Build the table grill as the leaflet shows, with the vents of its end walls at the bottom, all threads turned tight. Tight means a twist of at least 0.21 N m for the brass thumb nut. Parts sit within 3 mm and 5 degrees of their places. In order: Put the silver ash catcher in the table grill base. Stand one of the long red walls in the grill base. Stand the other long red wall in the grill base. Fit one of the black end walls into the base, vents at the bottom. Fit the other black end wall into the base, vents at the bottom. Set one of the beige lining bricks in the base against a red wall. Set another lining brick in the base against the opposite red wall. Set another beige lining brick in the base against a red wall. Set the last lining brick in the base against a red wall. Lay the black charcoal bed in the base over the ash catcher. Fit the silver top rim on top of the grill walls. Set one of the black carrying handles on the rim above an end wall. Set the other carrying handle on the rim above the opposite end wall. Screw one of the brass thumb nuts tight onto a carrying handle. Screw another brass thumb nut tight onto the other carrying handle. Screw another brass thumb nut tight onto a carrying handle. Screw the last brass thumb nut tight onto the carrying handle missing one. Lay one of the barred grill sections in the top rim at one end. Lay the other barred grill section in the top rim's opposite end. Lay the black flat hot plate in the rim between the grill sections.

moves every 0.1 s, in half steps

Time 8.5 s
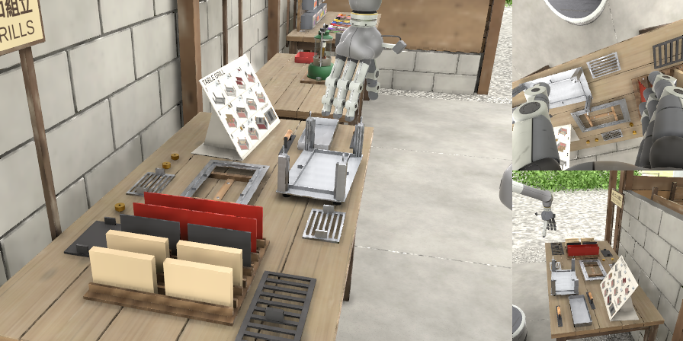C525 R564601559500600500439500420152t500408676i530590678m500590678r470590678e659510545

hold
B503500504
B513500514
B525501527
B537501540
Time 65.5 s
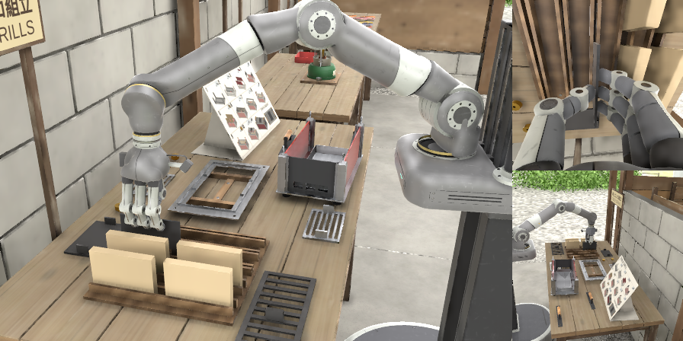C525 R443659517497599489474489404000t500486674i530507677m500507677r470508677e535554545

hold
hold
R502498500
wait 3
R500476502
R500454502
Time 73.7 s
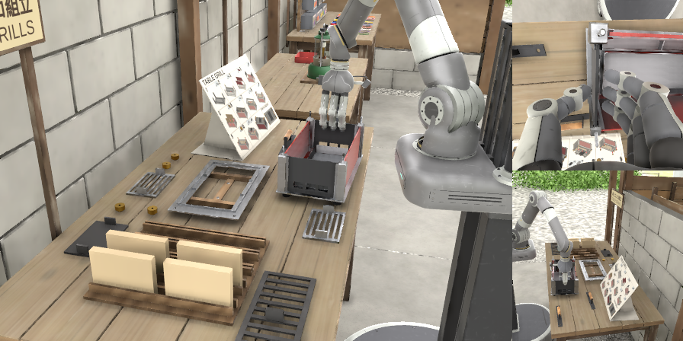C525 R570654671497599489466489407020t500476675i530520678m500520678r470521678e592524604

R500476500t500490501i500512501m500512501r500511500
R498452496t500486500i500514500m500515500r500514500
R489428475
R476420453t500493500i500506500m500506500
R460442423
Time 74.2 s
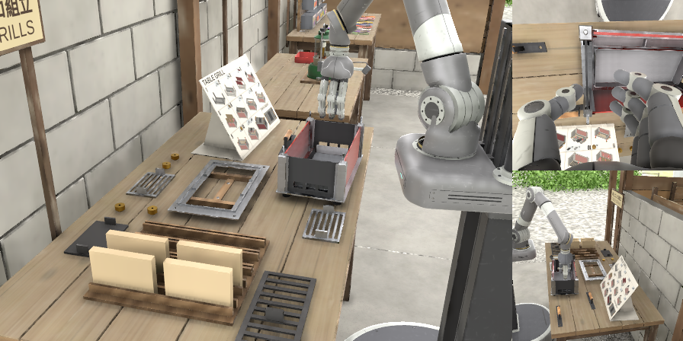C525 R567640666497599490466489407048t500463676i530534678m500535678r470535678e595518594

R449472400500498500500
R444492390
R443498388
R443502388498498498500
R443502388
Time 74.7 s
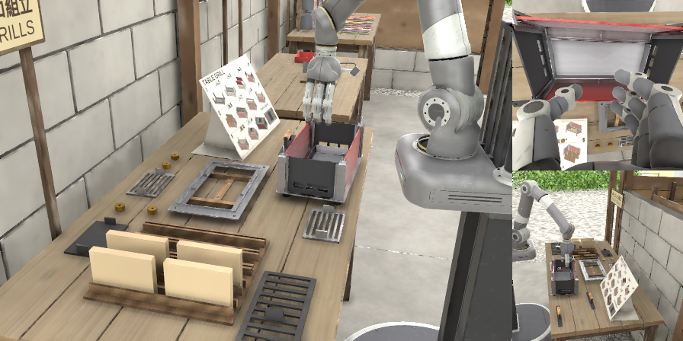C525 R552637637497600490467490406049t500463676i530535678m500535678r470536678e599511577

R443502388498498500500
R443502388
R443502388500498500500
R443502388
R443502388498498502500
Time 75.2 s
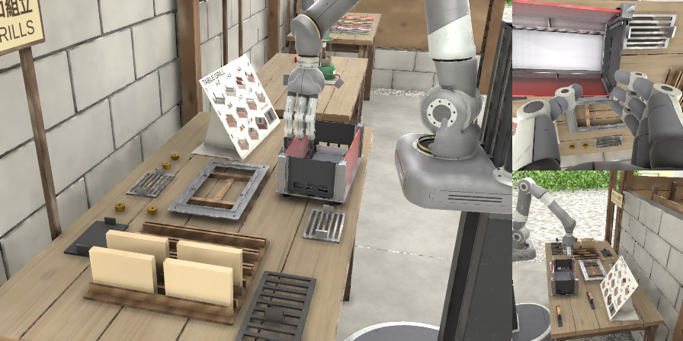C525 R536637605498600491468491406049t500463676i530535678m500535678r470536678e601508566

R444502390498498502500
R444502390
R443502388498498500500
R444502390498496500500
R444504390
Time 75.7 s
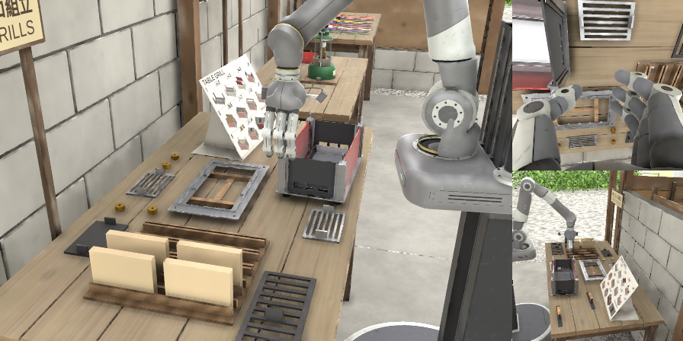C525 R521638574498600491470491405049t500463676i530535678m500535678r470536678e598508561

R444502390500498502500
R443502388
R443502388
R442502391498498500500
R442502391
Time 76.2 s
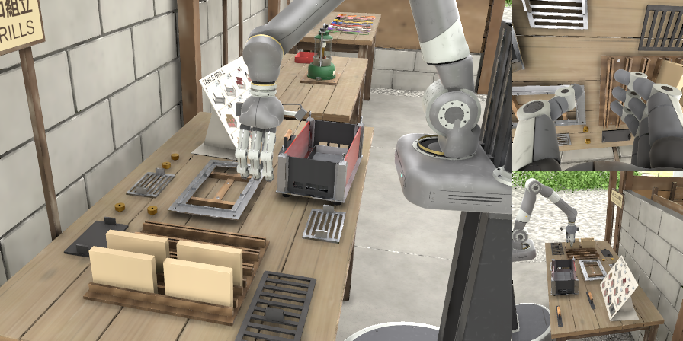C525 R505639543498600491472491405049t500463676i530535678m500535678r470536678e586512558

R443502388
R445502388500498502500
R444504390
R444504390498498502500
R444508390
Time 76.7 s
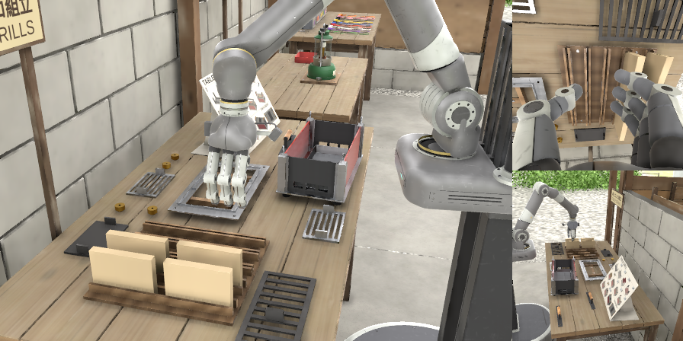C525 R490640512498600492473492404049t500463676i530535678m500535678r470536678e569519549

R446520396
R452534405500498500500
R468544438
R482544470
R495526493
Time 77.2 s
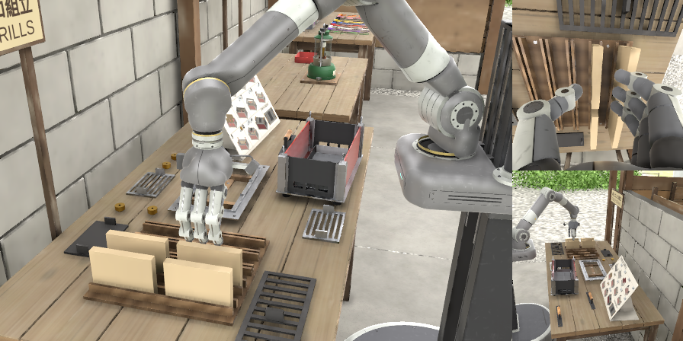C525 R479649491499600492474492404049t500463676i530535678m500535678r470536678e555531539

hold
R500500502498500502500
hold
hold
R500500502
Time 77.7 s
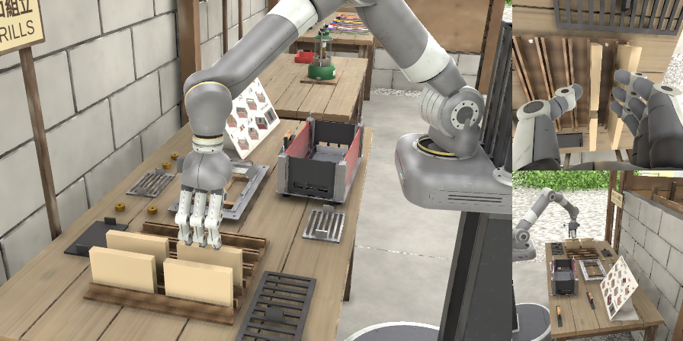C525 R479650491498600491474491404049t500463676i530535678m500535678r470536678e555531539

hold
R500500502
R501500504
hold
hold
hold
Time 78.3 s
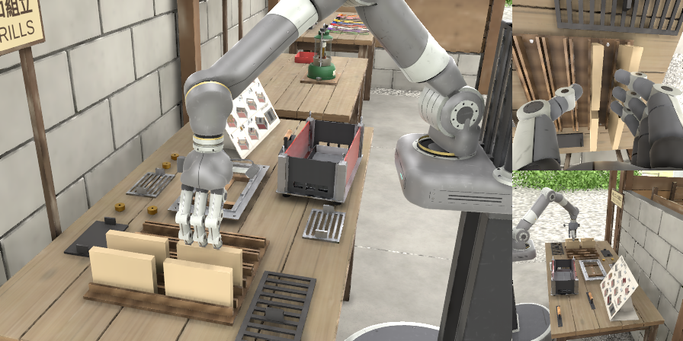C525 R479650491498600491474491404049t500463676i530535678m500535678r470536678e555531539

R500516498t500508500i500491500m500491500r500492500
R500534498t500512500i500488500m500488500r500488500
R500546498t500512500i500488500m500488500r500488500
R500544500t500512500i500487500m500487500r500488500
R500536500t500511500i500493500m500493500r500489500
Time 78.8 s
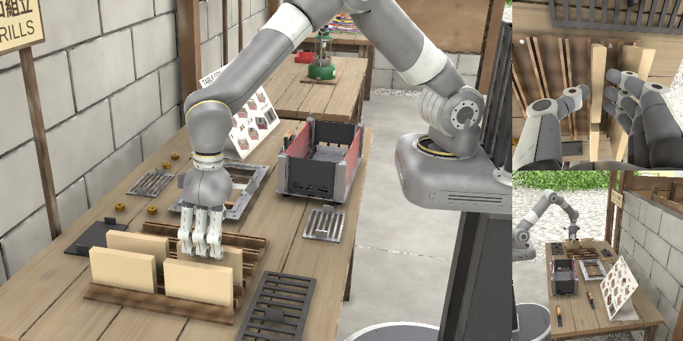C525 R479660491498600491474491404020t500476676i530520678m500520678r470521678e551535538

R500526500t500507498i500496499m500496499r500496499
Rt500516494i500491497m500491497r500492497
R502506500t500525488i500485494m500485494r500487494
Rt500526487i500484494m500484494r500485494
R502502500
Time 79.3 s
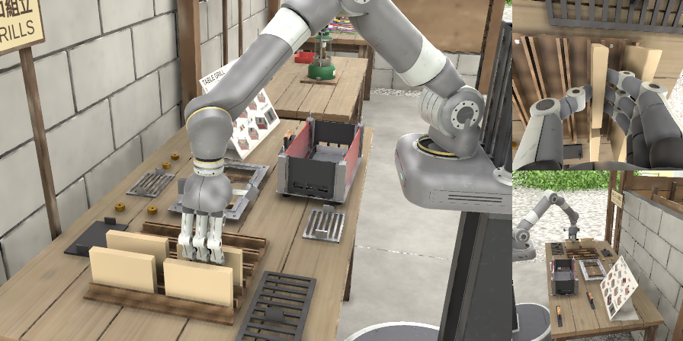C525 R479662491498600491474491404013t500481675i530517678m500517678r470517677e550536538

hold
hold
Rt500525488
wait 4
R500480500
R500456500
R500434500500502500500e530472498
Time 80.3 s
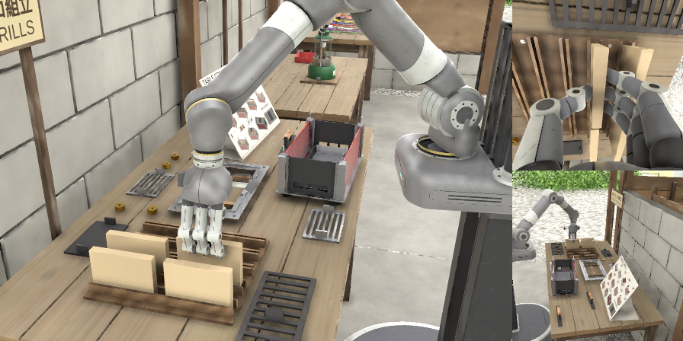C525 R479656491498600491474491404013t500481674i530517678m500517678r470517677e552534538

R505420505500504500500e536466499
R515406520500510500500e550456514
R526398543502518500500e564446526
R543408567502522500500e575442533
R553426586500524500500e583444536
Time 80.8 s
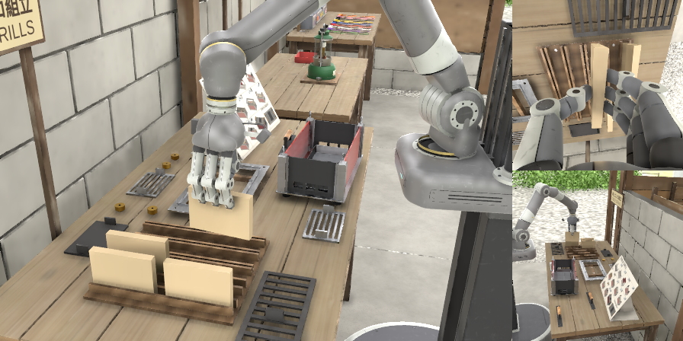C525 R486632502496600492460491409013t500481674i530517678m500517678r470517677e568521543

R561448597500526498500
R566462604500528498500
R568474608502530498500
R568482608502530498500
R568488608500532498500
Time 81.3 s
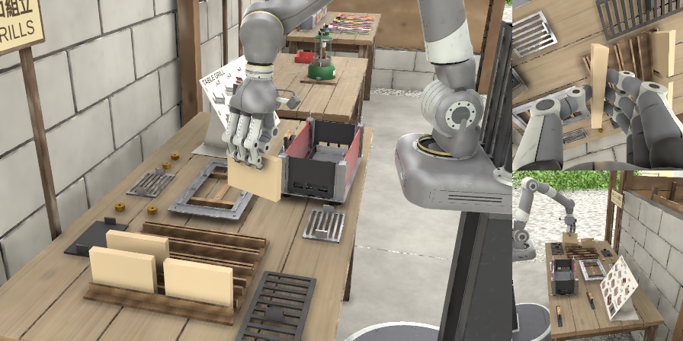C525 R504623531494600493437491423013t500481674i530517678m500517678r470517677e592510552

R567490610500534498500
R567492612502534498500
R565492611502534498500
R563492611502534498500
R561490613502534498500
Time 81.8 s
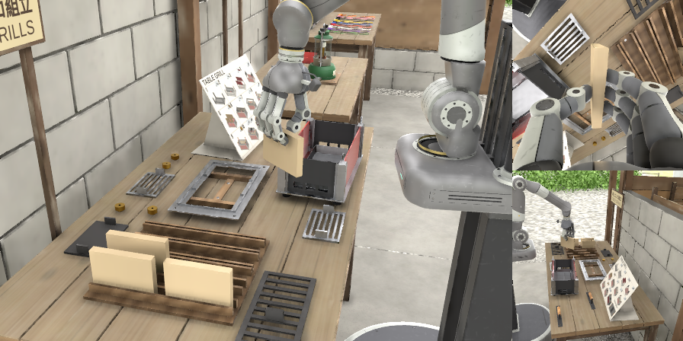C525 R522621562492600495415490448013t500481674i530517678m500517678r470517677e612506555

R559490615502534498500
R555488616502534498500
R551488616502534498500
R550488619502534500500
R554488618502534500500
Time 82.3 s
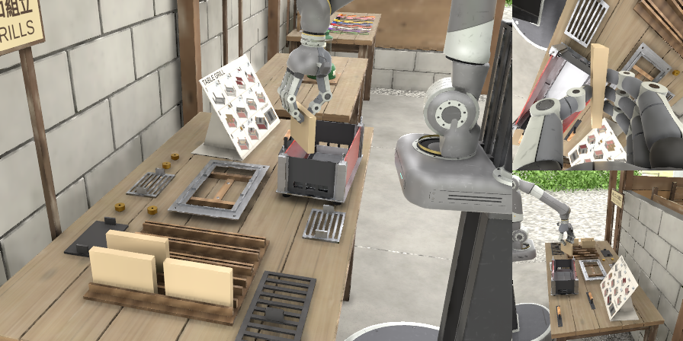C525 R537618594491600497403490477013t500481674i530517678m500517678r470517677e622506555

R559486613502534498500
R566486608502532498500
R574486605502532498500
R582486602502530498500
R585488596502528500500
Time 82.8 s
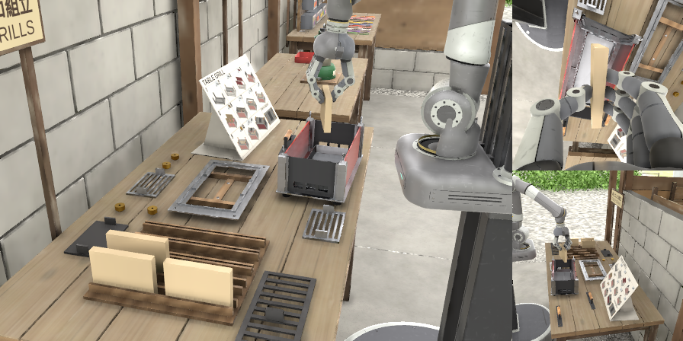C525 R557614623491600500401491507013t500481674i530517678m500517678r470517677e623506556

R588494591502528500500
R590506587502526498500
R581534578502524498500
R565560564502520498500
R539566539502514498500
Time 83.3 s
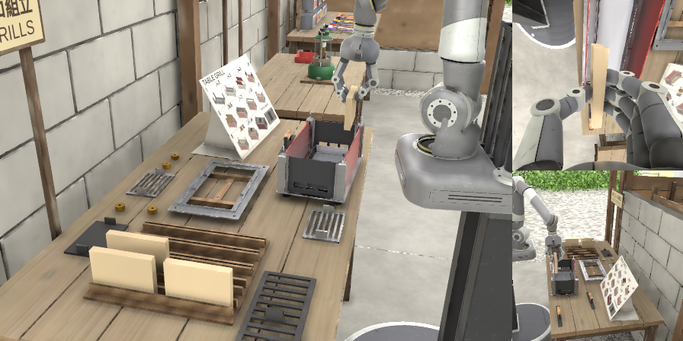C525 R578623643491600502405491529012t500481674i530517678m500517678r470517677e618506561

R516556516502510498500
R504532503
hold
R500500500
hold
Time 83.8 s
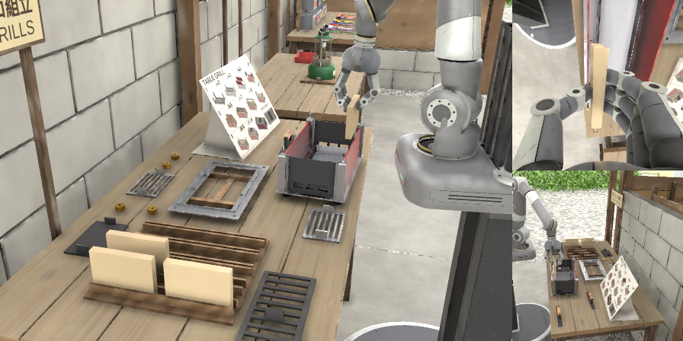C525 R579629645492600502406492532012t500481674i530517678m500517678r470517677e613507565

hold
R502508498502502502500
R504522498502502504500
R504538498
R502550500500500498500
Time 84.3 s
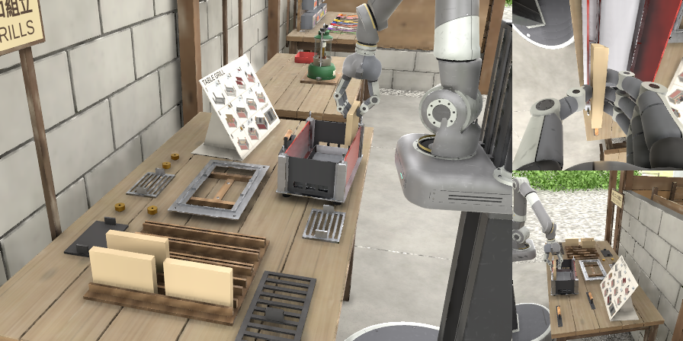C525 R579636644491600503406490533012t500481674i530517678m500517678r470517677e611507566

R502554502497500494500
R500552500497500490500
R498542502493500481500
R496532501490500471500t500524489i500484494m500484494
R496524501487500463500
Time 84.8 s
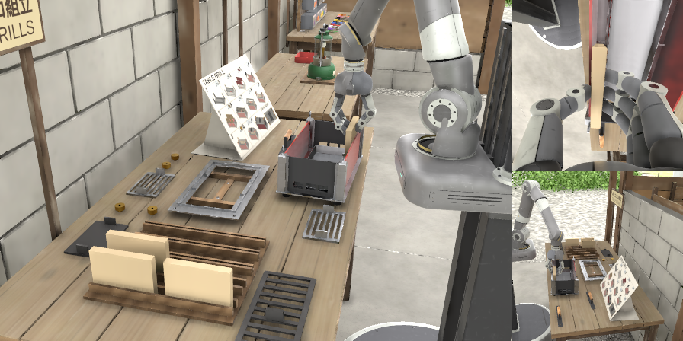C525 R579648644509600497406509533013t500480675i530516677m500516677r470516677e596511576

R496520501487500461500
R496518501487500461500t500527487i500487495m500487495r500488496
R498516500487500463500
R502510500493500477500t500530485m500489496r500490497
R506504497497500490500
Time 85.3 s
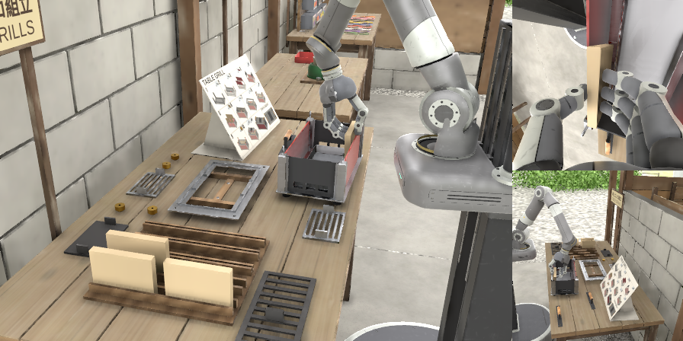C525 R577651645534593489412536531013t500477677i530514676m500514675r470515675e577520583

Ri500490497m500490497r500491498
hold
R510502497t500523489i500492498m500492498r500493499
R515500494t500508497i500497499m500497499r500498499
R517500492t500499500i500501500m500501500r500501500
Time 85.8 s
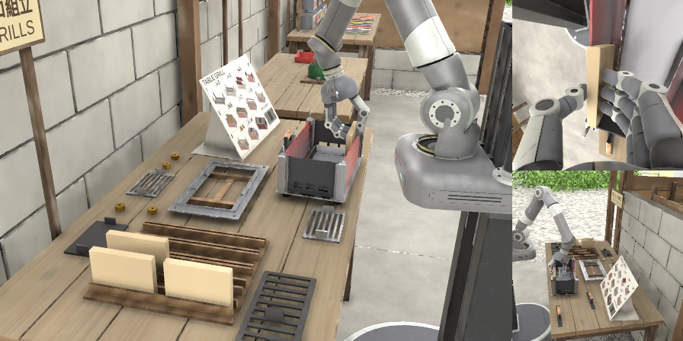C525 R579651645534594489412535531016t500476677i530515676m500516676r470516676e578520583

R515504494500500498500t500498500i500502500m500502500r500502500
R515508494501500504500t500497500i500502500m500502500r500502500
R517514494504500516500t500496500i500502500m500502500r500502500
R519522493507500525500t500496499i500504500m500505500r500505500
R517524494510502529500i500505501m500505501r500505501
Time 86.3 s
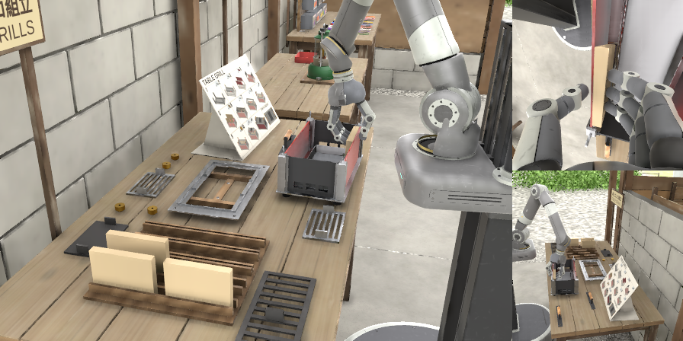C525 R581655644521598493408522532029t500472677i530525677m500525677r470525677e583517583

R513522494510502529500t500499499i500504501m500504501r500505501
R508512497506500517500m500503501r500503501
hold
R502500498500500502500
Rm500499500r500499500
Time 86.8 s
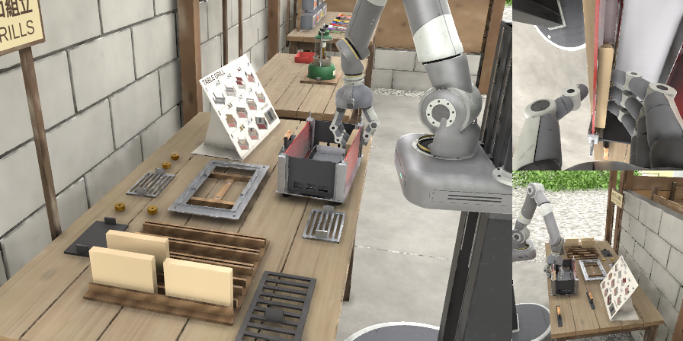C525 R582657643510599496406511533034t500472676i530528678m500529678r470529678e590515582

Rm500498500r500497500
R498500500t500497500i500501500m500501500r500499500
R490500503r500500499
R485500506r500501500
R488500504i500499500m500499500r500501500
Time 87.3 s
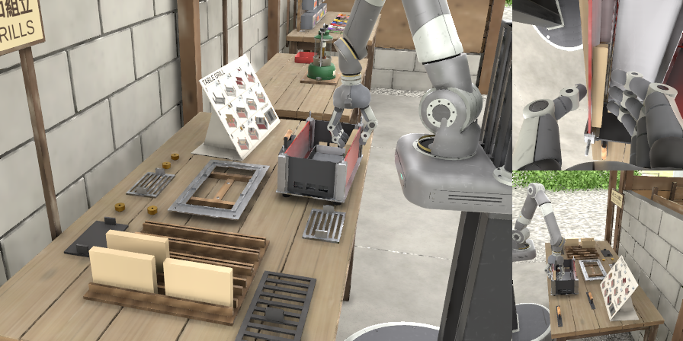C525 R580657644510599496406511533037t500469676i530529678m500530678r470529678e589515583

Ri500499500r500499500
Rr500499500
hold
R498496500t500496500i500504500m500504500r500504500
R500476500t500493500i500507500m500507500r500507500
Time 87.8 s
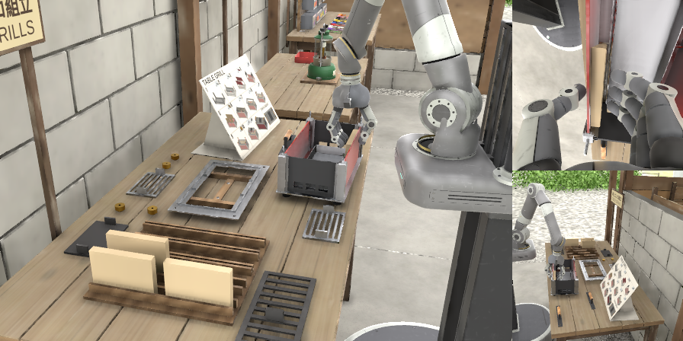C525 R580657644510599496406511533039t500467676i530530678m500530678r470530678e589515583

R498452498
R486432486500504500500
R468426470500508500500
R442452443500512500500
R421484421500518502500
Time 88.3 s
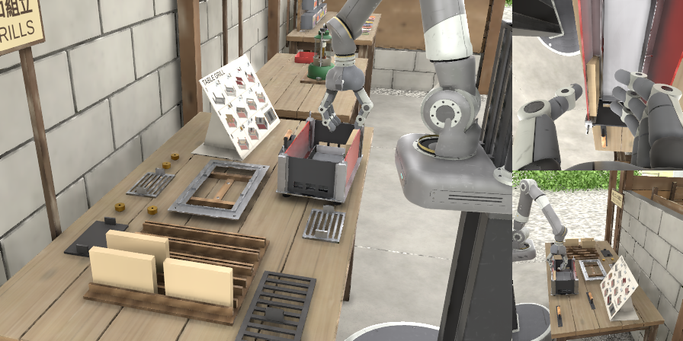C525 R570641635509600496409509540050t500462676i530535678m500535678r470535678e599509571

R414500412500522502500
R416504410500522502500
R420504408501524504500
R423504403501526504500
R428504398501526504500
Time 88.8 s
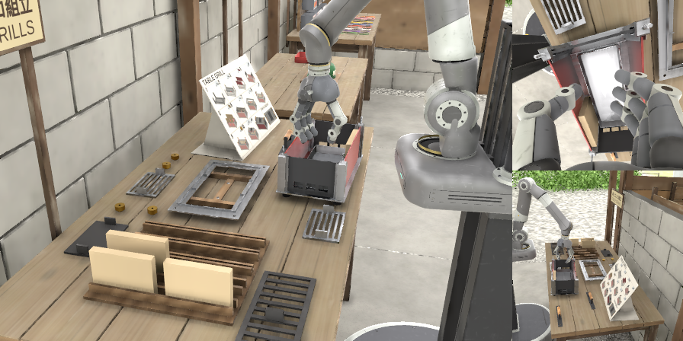C525 R548642609506600496420507560050t500462676i530535678m500535678r470535678e600508564

R432504396502526504500
R440504393502528504500
R447502390501530504500
R451502389501530504500
R455502387501530504500
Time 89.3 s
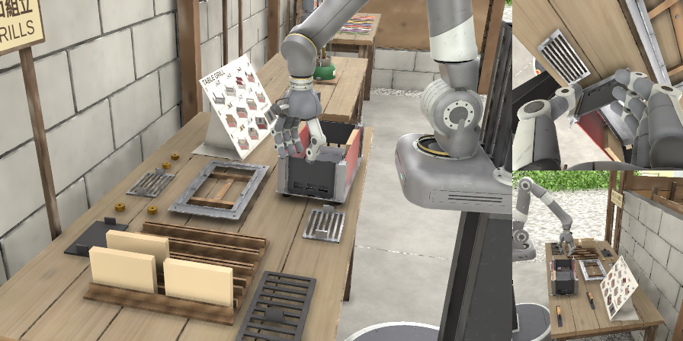C525 R532643578503600498439503580050t500462676i530535678m500535678r470535678e600508558

R453504385502532504500
R451502387502532504500
R447502388502532504500
R445504390502532502500
R442502393502530502500
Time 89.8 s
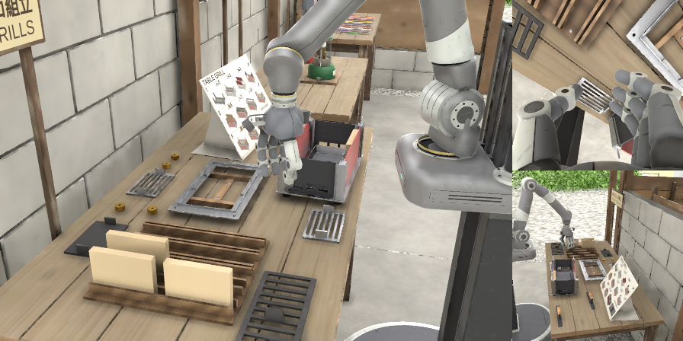C525 R518644547501600502466498594050t500462676i530535678m500535678r470535678e593509551

R440502393502530504500
R438502393502530504500
R436502393502530502500e449526446
R434502396502528502500e448530440
R436502395502528502500
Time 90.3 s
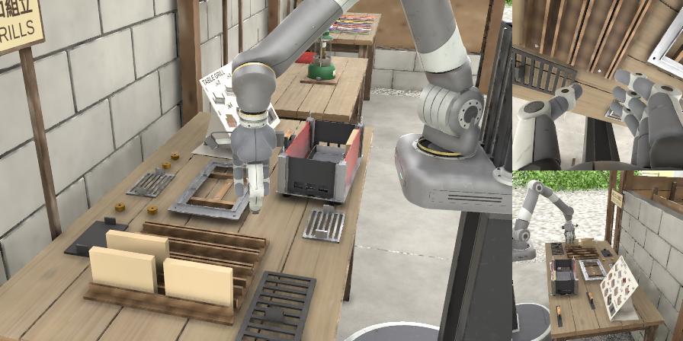C525 R501645517500600505494495600050t500462676i530535678m500535678r470535678e578516537

R436502395502526502500
R434502396502524502500
R434502396502524502500
R436502397500522502500
R439506399500520500500
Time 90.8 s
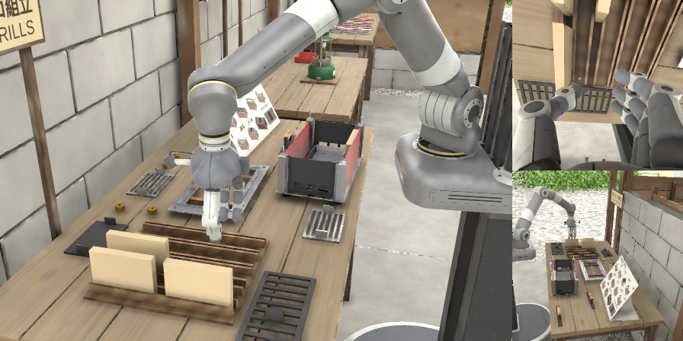C525 R483645488502600508517492598050t500462676i530535678m500535678r470535678e564530519

R442510407500518500500
R455520431500512502500
R473526459500508502500
R488516485
R496504497
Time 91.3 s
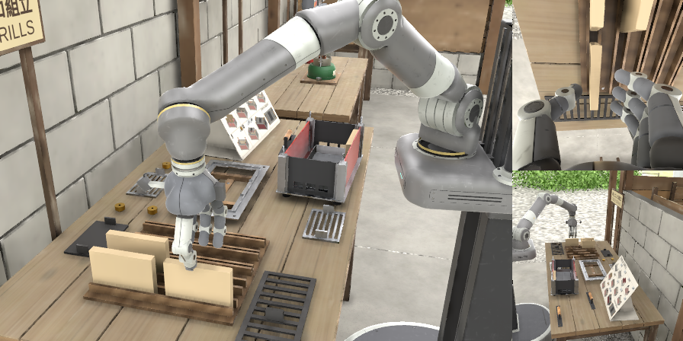C525 R474650474503600509526491596050t500462676i530535678m500535678r470535678e555545509

R500500502
hold
R500502500t500505500i500495500m500495500r500496500
R500516500t500513500i500488500m500488500r500488500
R502534500t500513500i500488500m500487500r500488500
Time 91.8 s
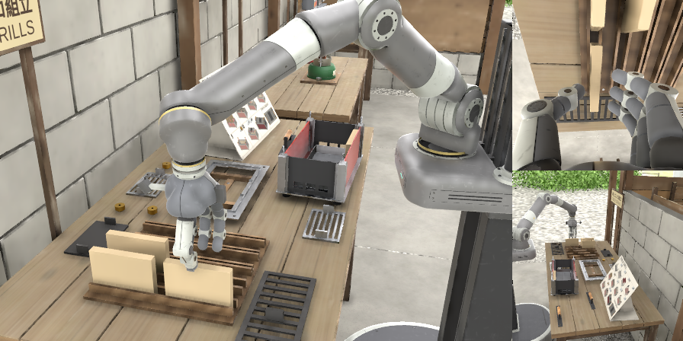C525 R475653474503600509526491596036t500469676i530528678m500528678r470528678e555545509

R500546500t500513500i500487500m500487500r500488500
R500544500t500509500i500492500m500492500r500492500
R500536502498500502500t500508498i500496499m500496499r500496499
R500526502t500518493i500491497m500490497r500491497
R500512500t500527487i500485494m500485494r500486495
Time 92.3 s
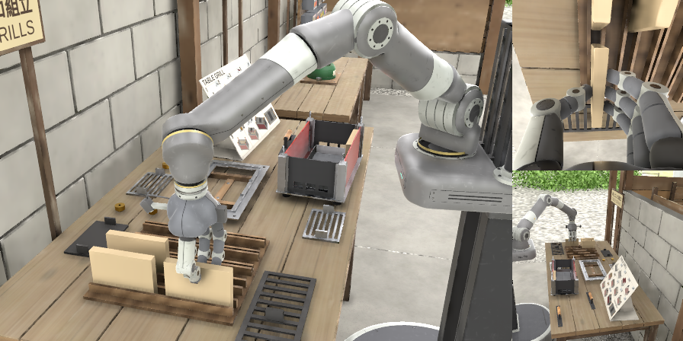C525 R474662474502600508526492596014t500481675i530518678m500518678r470519677e553549507

Rt500527487i500484494m500484494r500485495
hold
hold
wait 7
R500482502
R502458504
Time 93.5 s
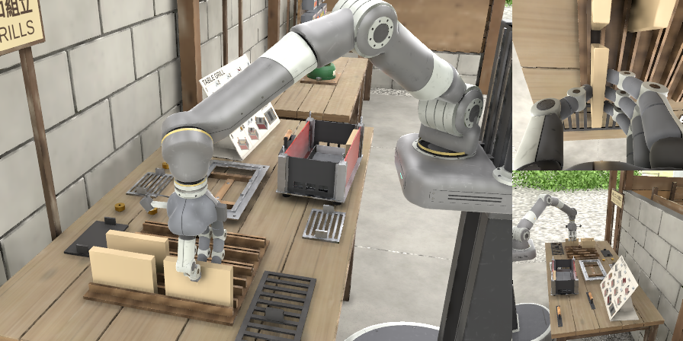C525 R474660474502600508526492596013t500482675i530518677m500518678r470518677e553548507

R503436510500502500500
R509432523500506500500
R522440558500512500500
R538450594500518500500
R547460615500522500500
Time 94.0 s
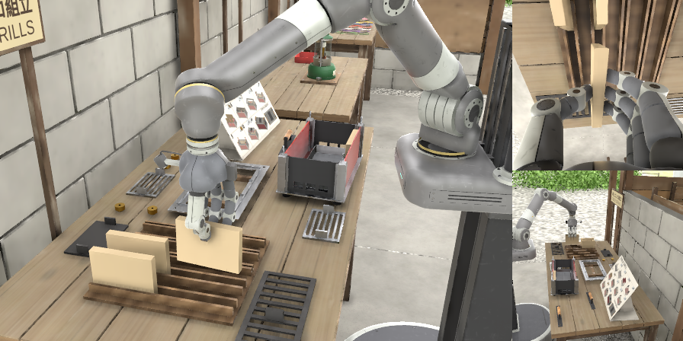C525 R481644490502600507536493593013t500482675i530518677m500518678r470518677e561535515

R548466619502524498500
R547470617502526498500
R547470617502526498500
R548468619502528498500
R545468617500530498500
